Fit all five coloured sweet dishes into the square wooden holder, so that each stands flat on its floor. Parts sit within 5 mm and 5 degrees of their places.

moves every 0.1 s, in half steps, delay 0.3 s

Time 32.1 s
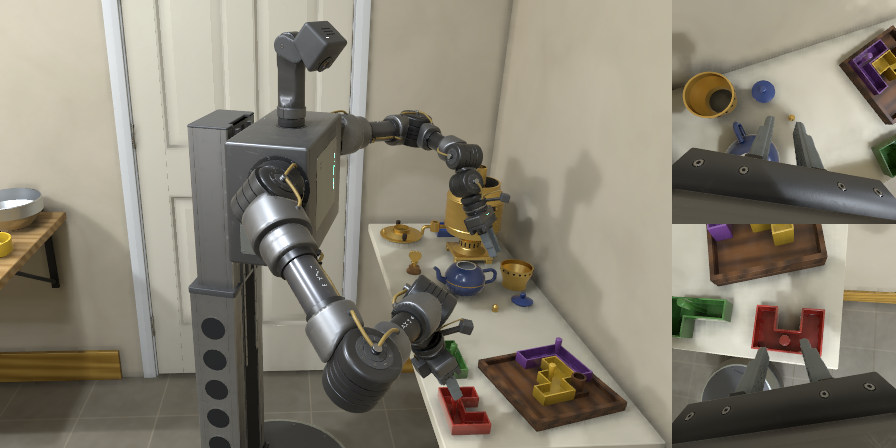C522 R563701505544588518539500408044e510639435 L615679630543587475450500413028e559606701

R508518503500500500493
R516534505
R520542508
R520536508500502500500
R511524504
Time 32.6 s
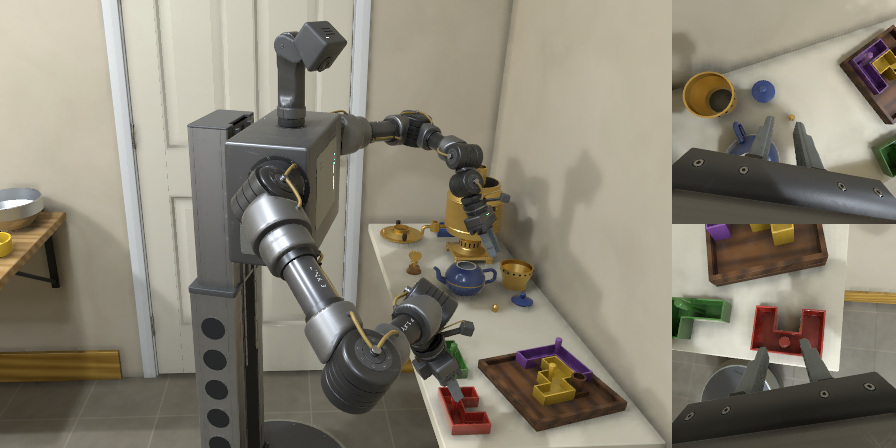C522 R564703505544588518539500408044e510640435 L615679630543587475450500413028e559606701

hold
hold
R500500500500500500463
R500500500
hold
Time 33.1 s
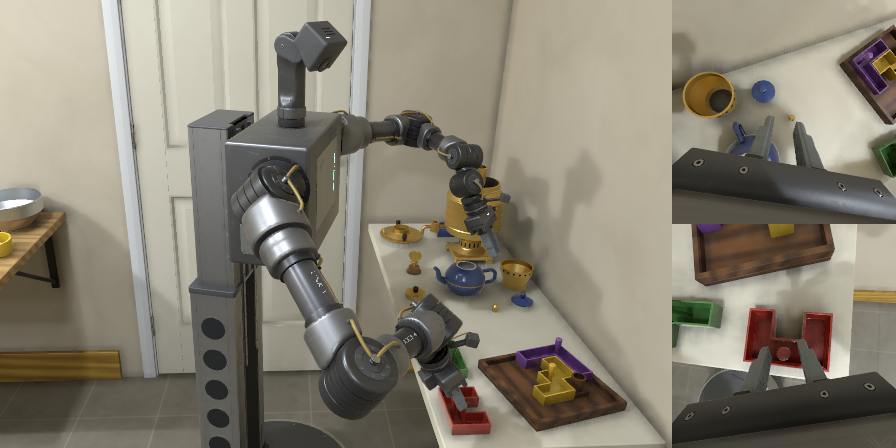C522 R568710506544588518538500408037e509645437 L615679630543587475450500413028e559606701

hold
hold
hold
hold
hold
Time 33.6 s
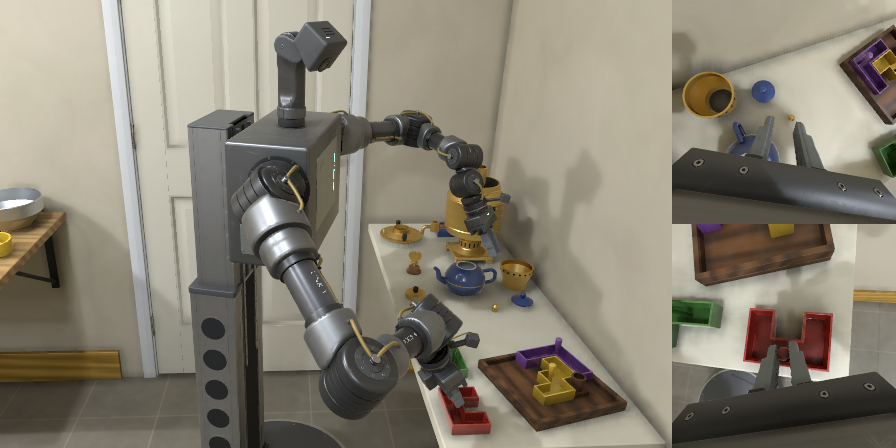C522 R567710506543588518538500408015e509645437 L615679630543587475450500413028e559606701

R500476500
R500452500
R501430502
R502420504500498500500e543436492
R516412505500494500500e552410492
R538416508500488500500e555396497
R569440517500486500500e553416507
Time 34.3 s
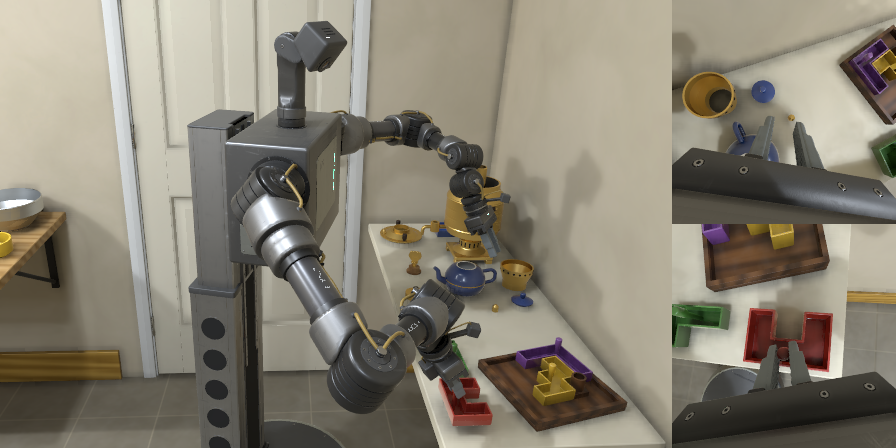C522 R567701506543588518538500408015e513640437 L615679629543587475450500413028e559606701

R594468522500486500500e549458527
R608486526502486499500e547486539
R612496526501484497500e548494545
R609508525501484497500
R604518523499486498500
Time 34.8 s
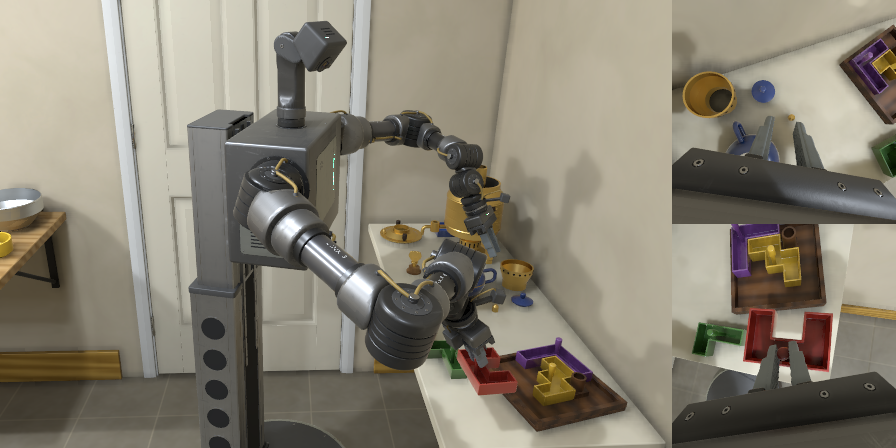C522 R580685509541588522547500412015e527621438 L615679630543587475450500413028e559606701

R584526520499488498500
R561526514499492498500
R530518507501496497500
hold
R499500498
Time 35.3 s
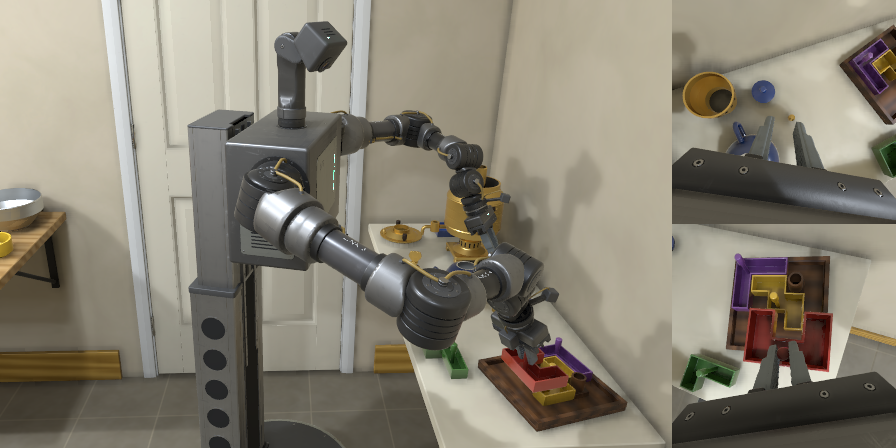C522 R605687515538588527557501418015e539621452 L615679630543587475450500413028e559606701

hold
R500500500
hold
hold
R497520499498500501500
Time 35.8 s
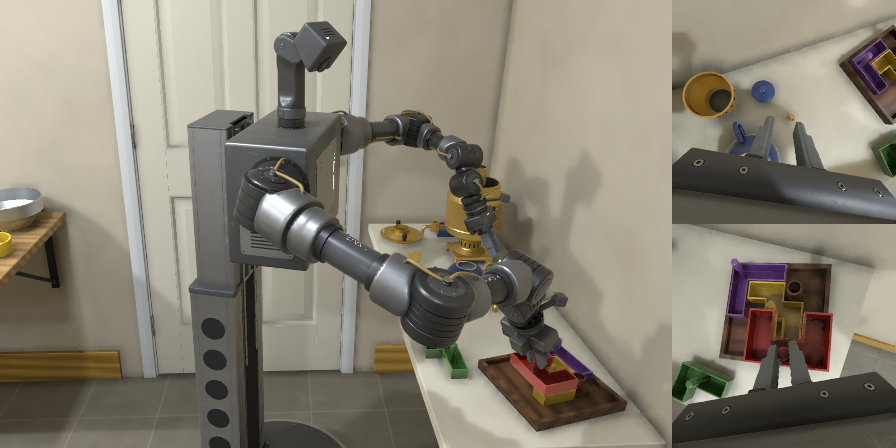C522 R611690516538588528560500420015e540622454 L615679629543587475450500413028e559606701

R495544498
R496558497
R499554498
R499544498
R500534500
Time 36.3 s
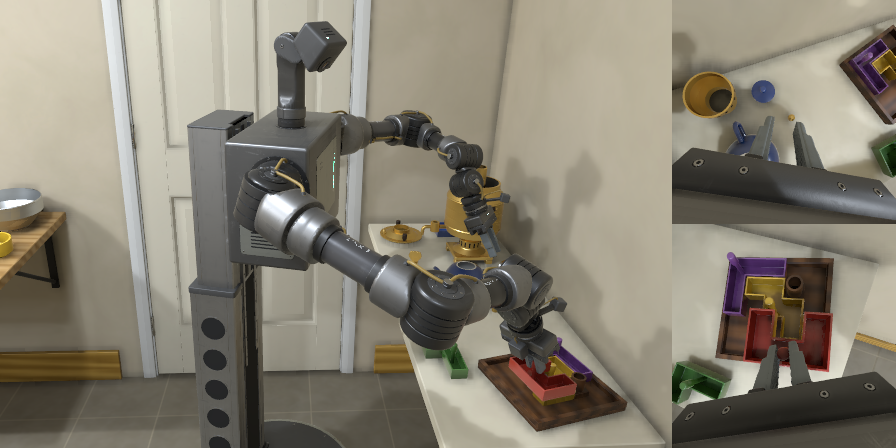C522 R611695516538588528560500420015e540625455 L615679630543587475450500413028e559606701

R500522500
R500516500
R500510500
hold
hold
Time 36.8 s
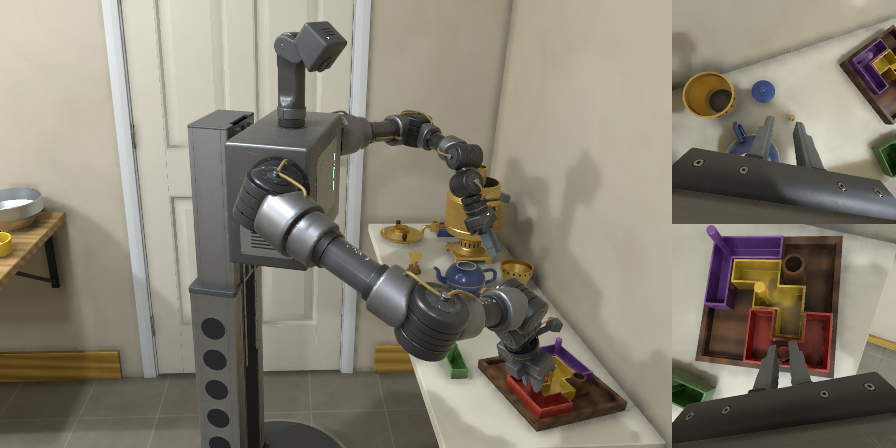C522 R611706516538588528560500420015e539631457 L615679630543587475450500413028e559606701

R498502501500500500513
hold
hold
hold
hold
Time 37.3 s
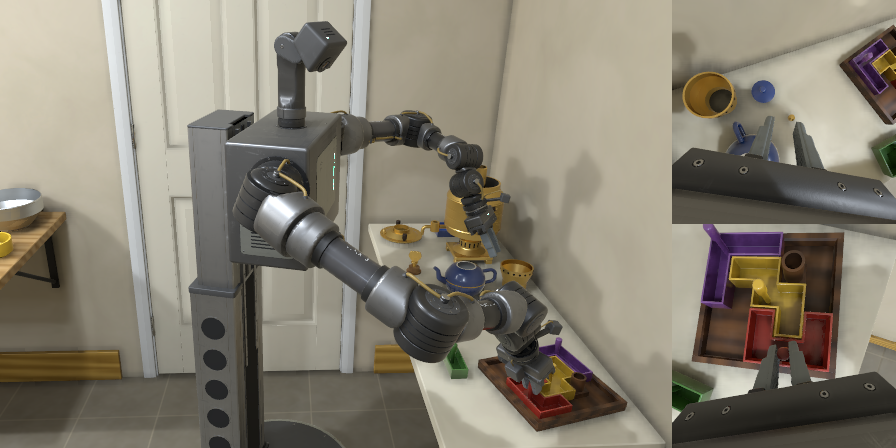C522 R611707516538588528560500420015e539631457 L615679630543587475450500413028e559606701

hold
R499478498
R500456500500498500516
R492434506500490500500
R478432518500482500500
R456448541502474499500
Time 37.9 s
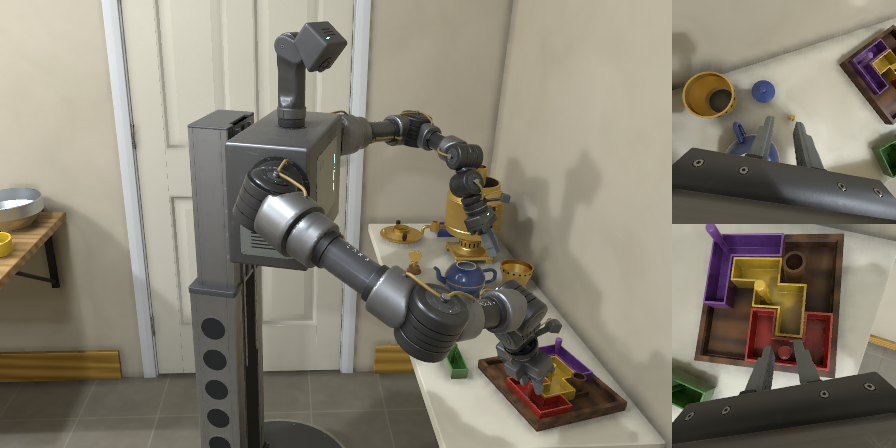C522 R611706516538588528560500420028e539631457 L615679630543587475450500413028e559606701

R434472560502468499500
R421492569502466499500
R416498572502466499500
R416502572504468498500
R416502574504468500500
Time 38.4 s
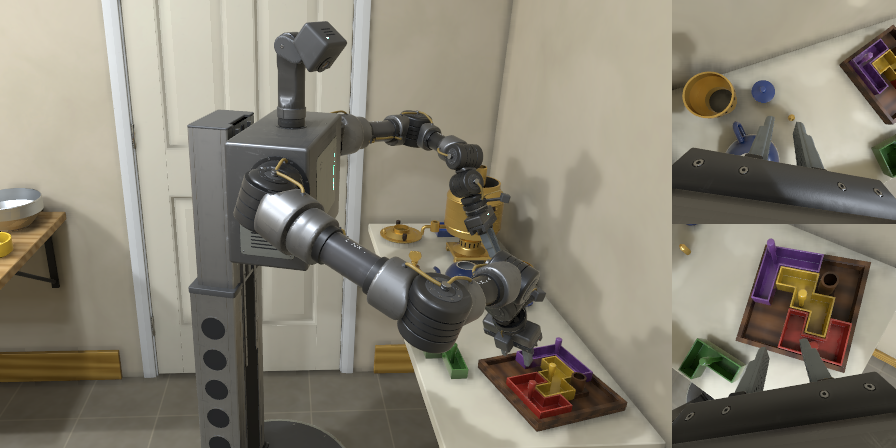C522 R600692525532588536575499434044e539624454 L615679630543587475450500413028e559606701

R419514570503468501500
R427528564502472499500
R444540549502482499500
R464540532
R482528514
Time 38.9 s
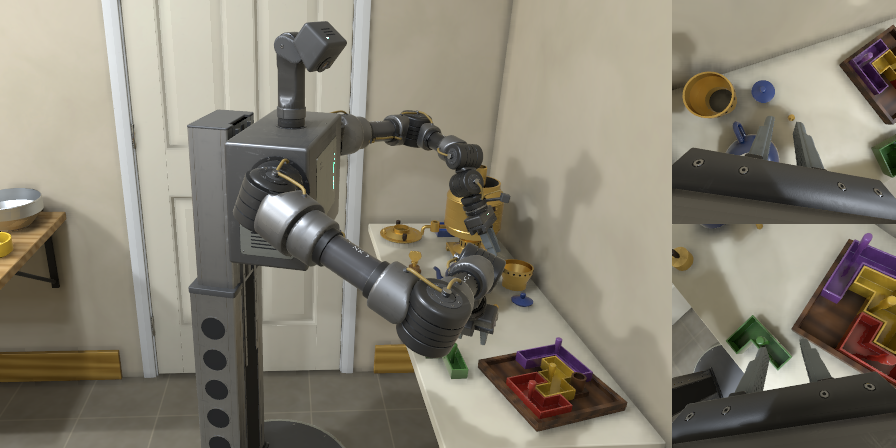C522 R579694544521587545591500458044e540628456 L615679630543587475450500413028e559606701

hold
hold
hold
R505516509500500500494
R507532519
R507542523
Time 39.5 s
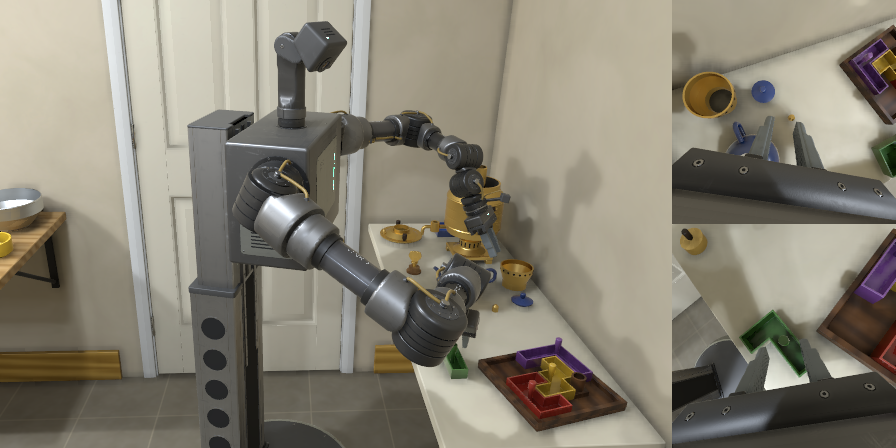C522 R573701550519586547593500463044e539635459 L615679630543587475450500413028e559606701

R508538521
R504522512
hold
R499500498500502500500
R500500500500502500462
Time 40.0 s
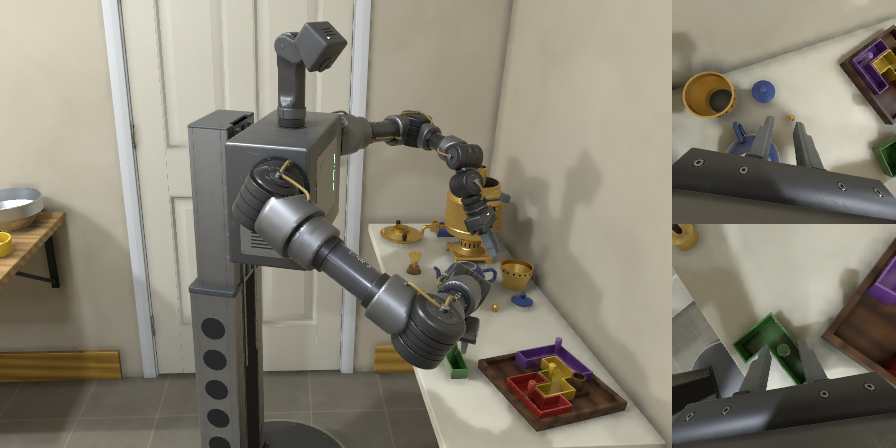C522 R575708554519586547593500463038e540640464 L615679630543587475450500413028e559606701

R500500500
hold
hold
hold
hold
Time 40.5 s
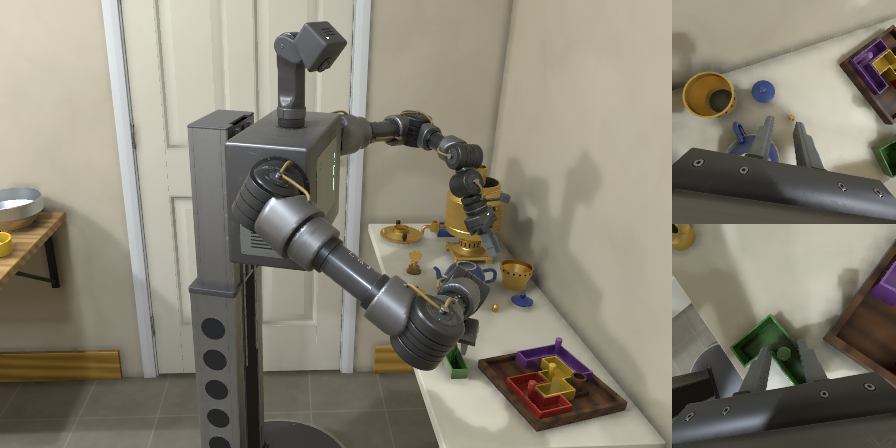C522 R575709555519586547592500462034e539641465 L615679630543587475450500413028e559606701

hold
hold
R500476500
R500452500
R502430499
R504420498501502502500
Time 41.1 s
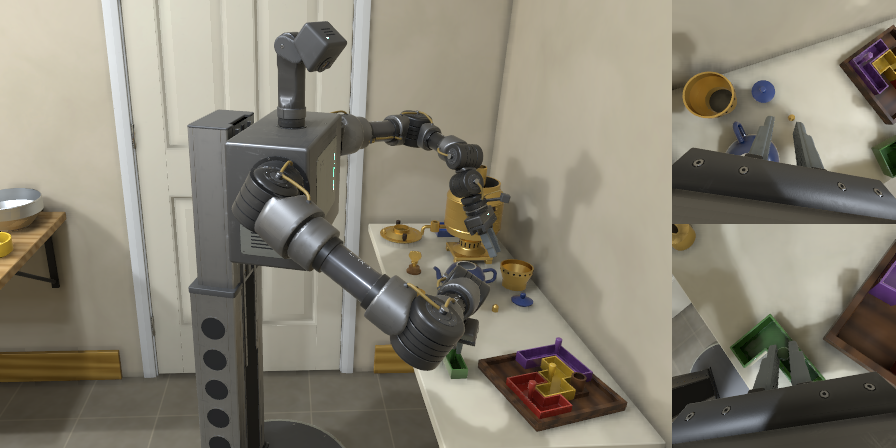C522 R575709554519586547592500462015e539641465 L615679630543587475450500413028e559606701

R518412491501512502500
R539416480500522500500
R568442466500530500500
R590472452500534500500
R599492447500538500500
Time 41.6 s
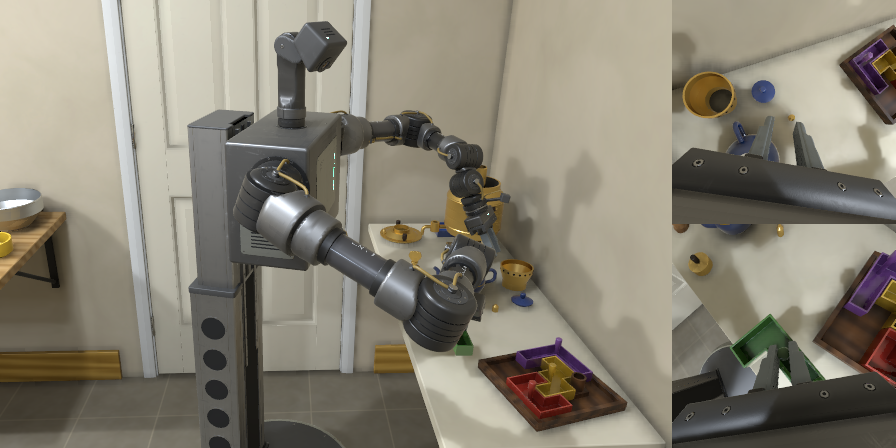C522 R577690553522586546590500457015e544630463 L615679630543587475450500413028e559606701

R599496447500540500500
R594498450500540500500
R588498453500540500500
R581500457499540498500
R578500458499540498500
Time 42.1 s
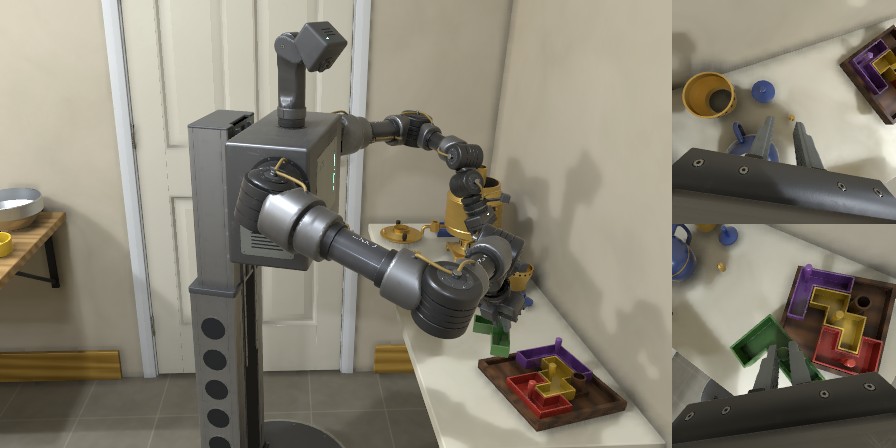C522 R598684542533586538574501433015e545623462 L615679629543587475450500413028e559606701

R572500461499540498500
R570498462499540498500
R567498464500542500500
R565500465500542500500
R561504466499540498500
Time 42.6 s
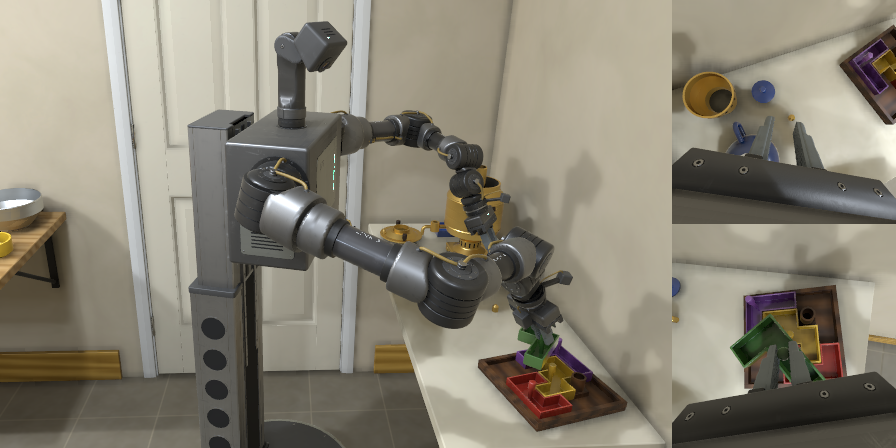C522 R621685529545586522542500409015e549621467 L615679630543587475450500413028e559606701

R560508467499540498500
R556516469499540498500
R551520472499538498500
R540522477500534500500
R528518484500526500500
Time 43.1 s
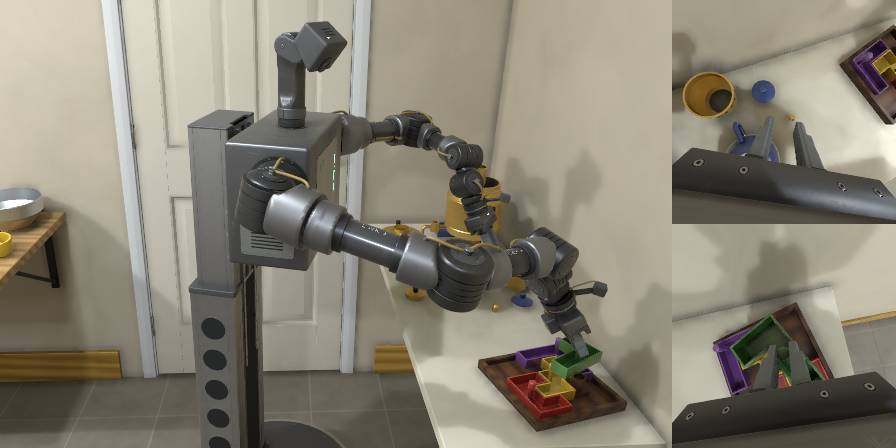C522 R637686520550587504507501400015e553619477 L615679630543587475450500413028e559606701

R513512491
R504504495499504498500
hold
R498498501
hold
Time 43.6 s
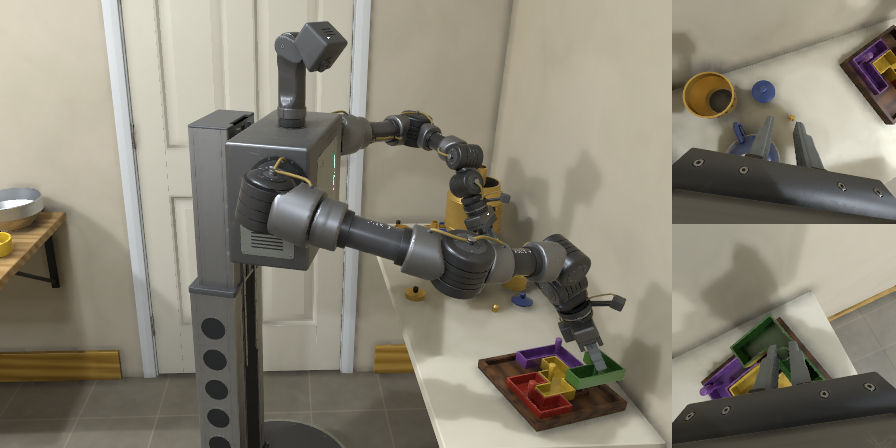C522 R645690515550587493485500401015e557620490 L615679630543587475450500413028e559606701

hold
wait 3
R501498502
hold
hold
hold
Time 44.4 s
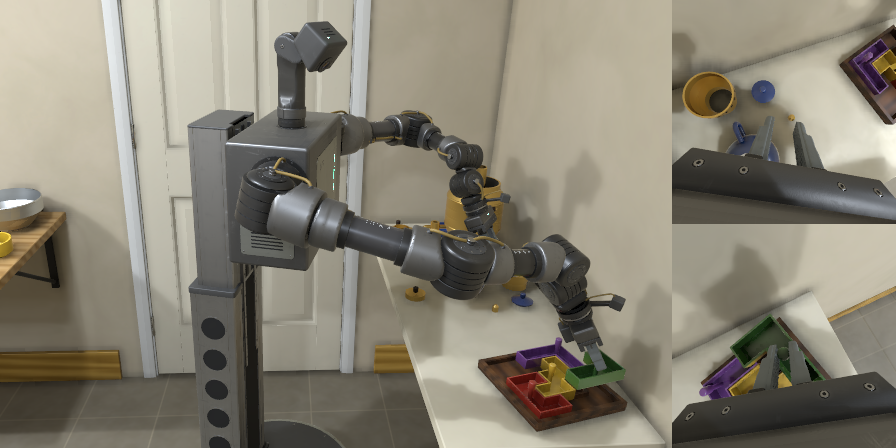C522 R645690515550586493485500401015e557620490 L615679630543587475450500413028e559606701

R501522497
R502544495500502500500
R501558497
R502552499
R498544501
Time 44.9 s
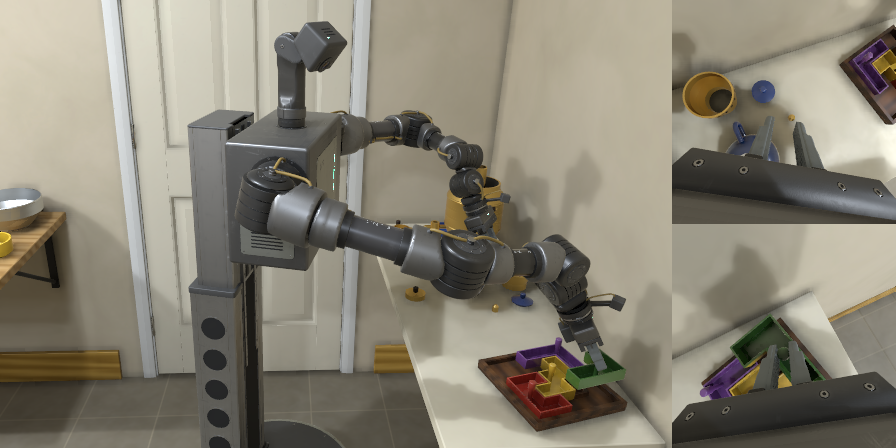C522 R645690515550586493485500401015e557621490 L615679630543587475450500413028e559606701

R496534500499500498500
R497524499
R497518499
R500508500
R500502500
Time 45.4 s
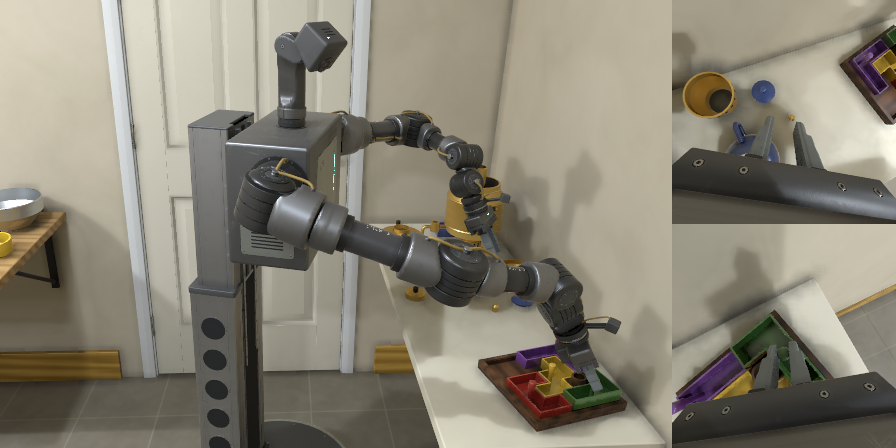C522 R645704515550586492484500401015e556627495 L615679630543587475450500413028e559606701

hold
hold
R500500500500500500513
hold
hold
hold
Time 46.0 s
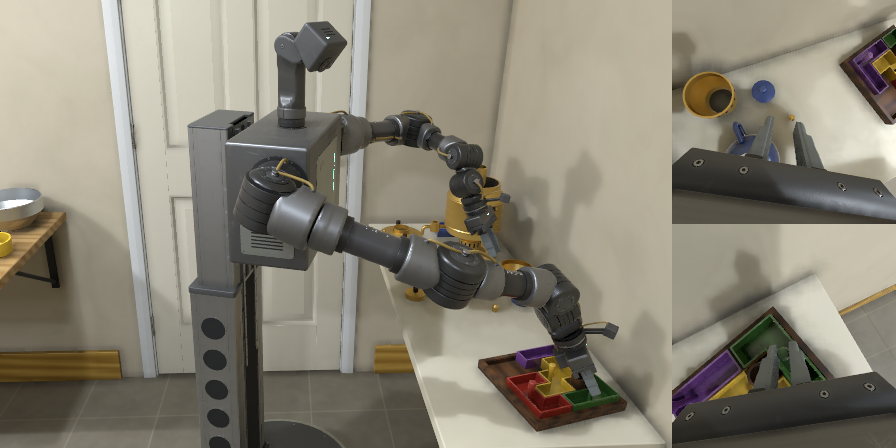C522 R645707515550586492484500401015e555629496 L615679630543587475450500413028e559606701

hold
hold
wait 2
R500478500 L483492524500498500516
R499456498 L465484549
R489432492500504500500 L447478572
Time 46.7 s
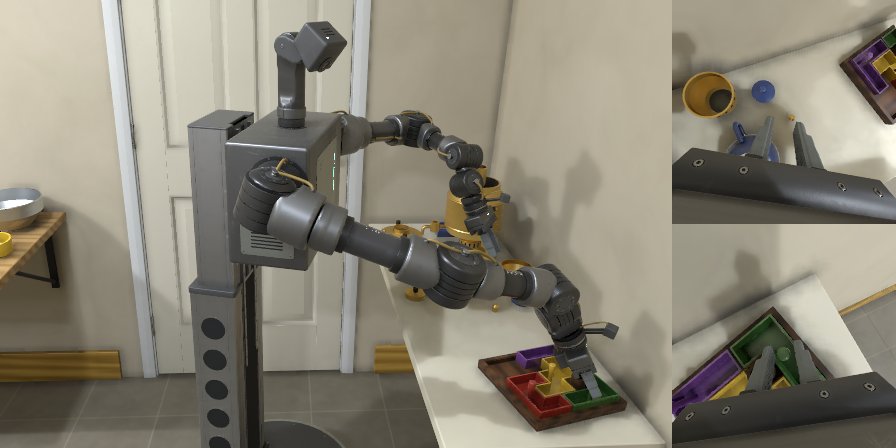C522 R645707515550586492484500401028e555629496 L615679630543587475450500413028e559606701

R475428481500508500500 L440476584
R453438461500512500500 L438476590
R431460443501514502500 L438478590
R418474432501514502500 L441480591
R415482429501514502500 L442480593
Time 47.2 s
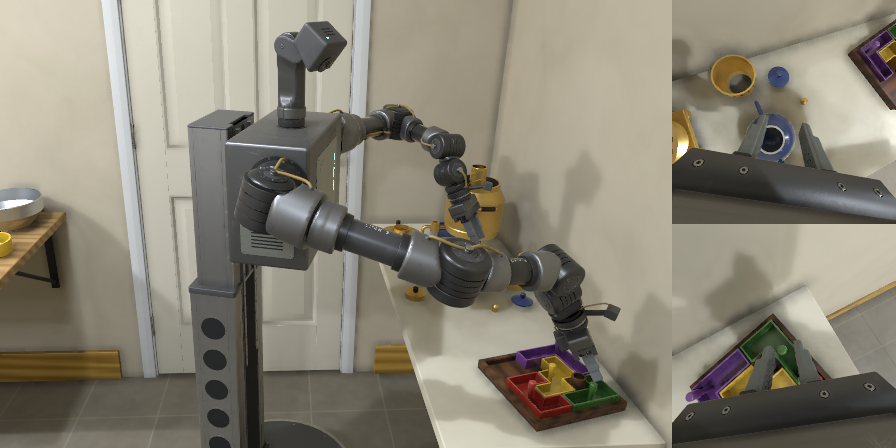C522 R642693512550586490481500402028e556623488 L604674646544587475451500413044e546604713

R413482430498514501500e463488413 L442484597
R414482432498514501500e468460420 L443488599
R414480432501514502500e467444422 L444490598
R413484430502516504500e466440428 L446490597
R412484428501516502500e463432431 L451492601500494500500e399496509
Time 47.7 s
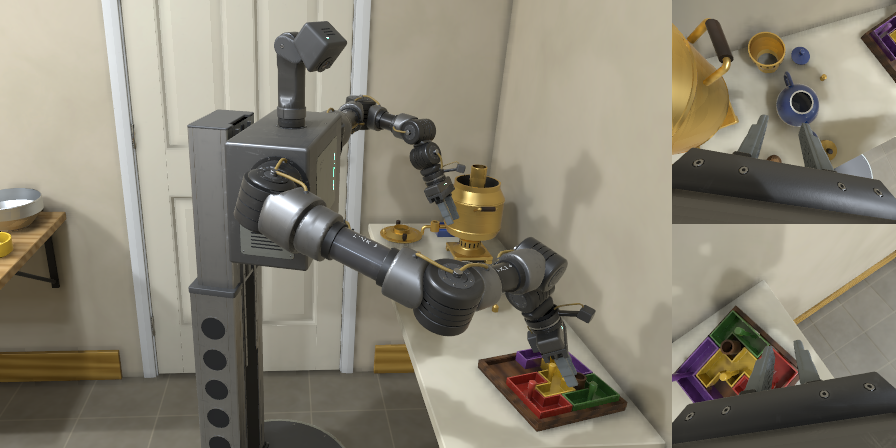C522 R621687496549586484469500405028e547623464 L590670670544587475451500413044e517600727

R413484430501514502500e460430439 L454496604500486500500e410500503
R413482430499514503500e458426445 L464500610500482500500e422500497
R417482434500514504500e458428452 L476504611500482500500e442496496
R428486442501512502500e461440459 L488512614500482500500e467498497
R446492456501510502500e468458472 L499514613500482500500e487498500
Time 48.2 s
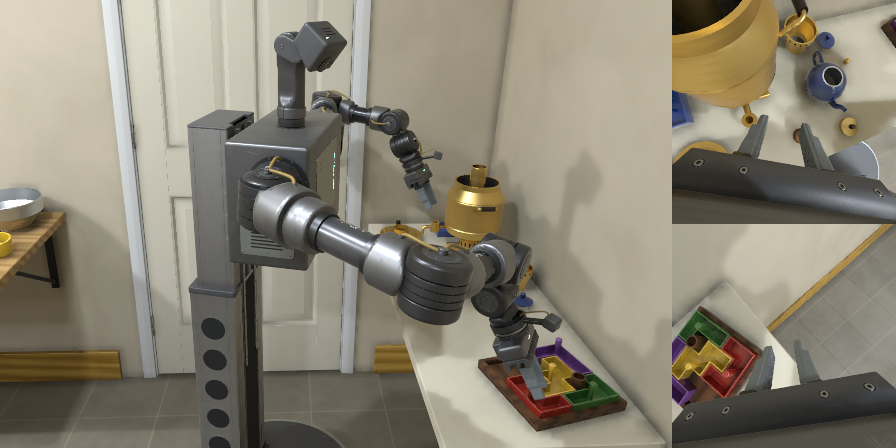C522 R598682478546586478457500410028e537607445 L577668697545586478456500410044e490598731

R469496475e482476487 L506518614502482499500e503500501
L512520613503480501500e516502501
R500500500 L522524610503480501500
L528528607500482500500
L535534599500484500500
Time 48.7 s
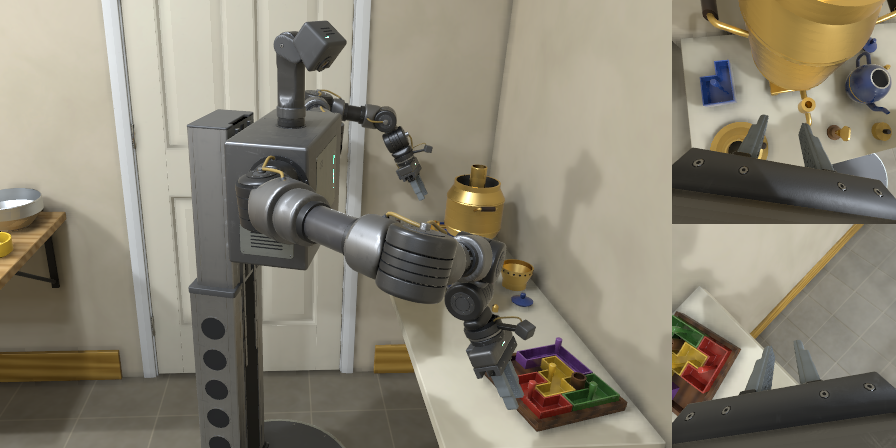C522 R584679468544586475450500413028e528594436 L576671727548586485471500404044e482597731

L542540586502486499500
L546546569
L549550552
L551554539
L554558531
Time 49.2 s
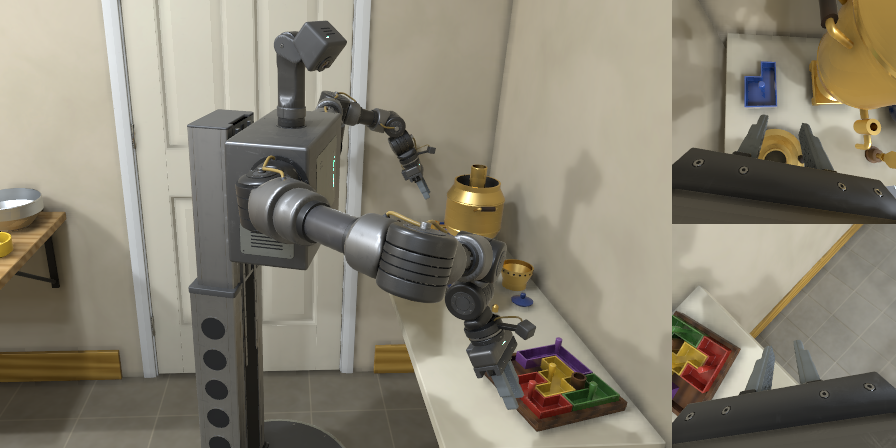C522 R584679468543586475450500413028e528594436 L585680752550586492485500401044e495598731

L557560523
L556560514
L548552507
L537540502
R497500499 L520522499
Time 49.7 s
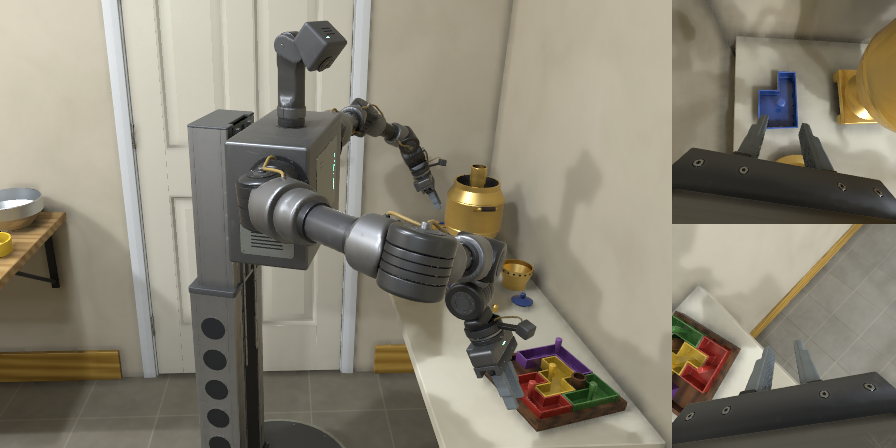C522 R584679468543587475450500413028e528594436 L598694761550586492485500401044e518604727

L508508498
hold
hold
hold
hold
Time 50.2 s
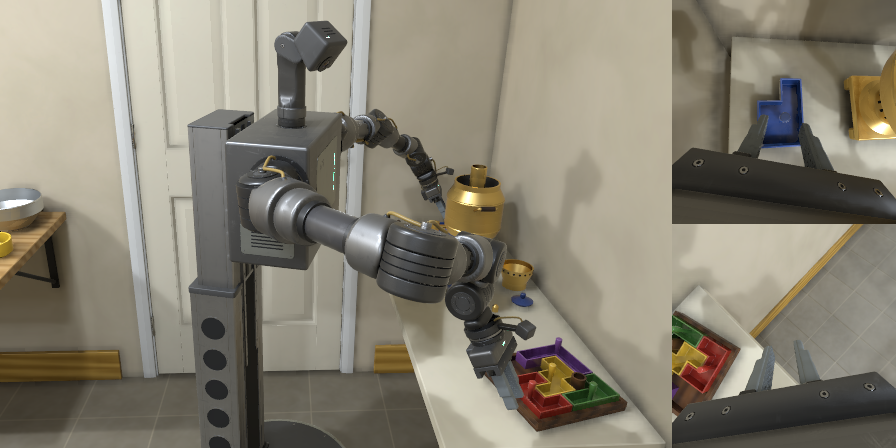C522 R584679468543587475450500413028e528594436 L604701762550586493485500401044e530612722

L508516498500500500494
L517532498
L522542495
L519540497499500503500
L510524497
L504508498500500500500
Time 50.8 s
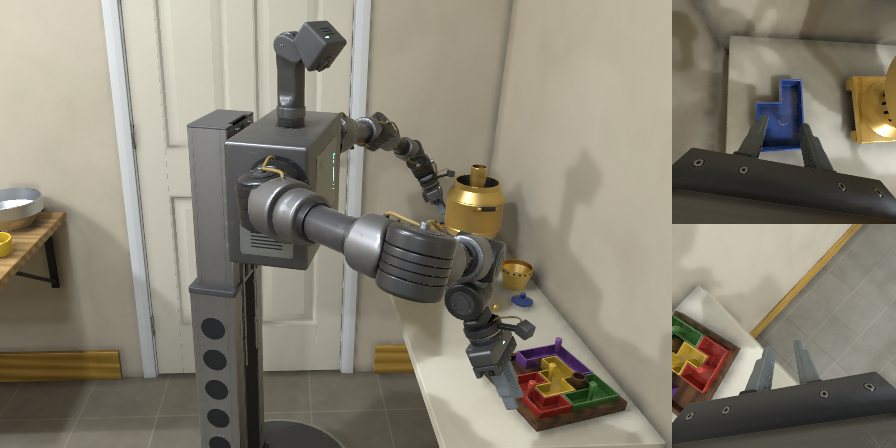C522 R584679468543586475450500413028e528594436 L606704762550586493485500401038e532615720

hold
L500500500502500499462
hold
L500500500500500500500
hold
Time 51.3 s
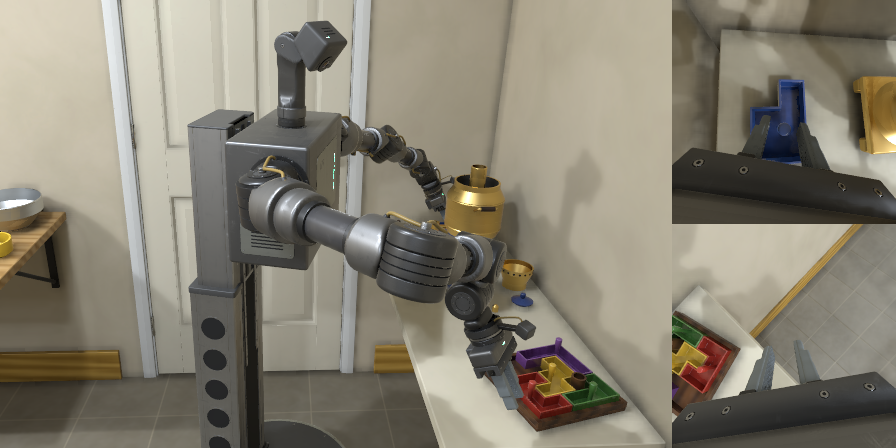C522 R584679468543587475450500413028e528594436 L609709761549587492485499401038e537623715

hold
hold
hold
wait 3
L498498501
hold
